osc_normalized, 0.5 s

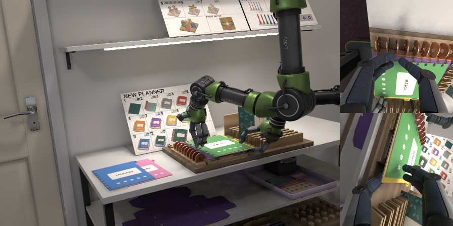R 379 143 838, 69 48 -54, 45 31 84, 26, tips 0 -22 146, 12 21 147, -12 21 146. L 434 335 873, 0 1 -100, 100 -4 0, 8, tips 0 13 146, 12 -12 147, -12 -12 146. Base. Camera -796 1016 1295, 89 -41 -21, -43 -90 -8

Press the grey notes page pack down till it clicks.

[0.004, 0.041, 0.005, -0.001, -0.012, -0.014, 0.57, 0.000, 0.000, 0.000, 0.000, 0.000, 0.000, 0.000, 0.000, 0.000, 0.000, 0.000, 0.000, 0.000, 0.000, 0.000, 0.87, 0.000, 0.000, 0.000, 0.000, 0.000, 0.000, 0.000, 0.000, 0.000, 0.000, 0.000, 0.000]
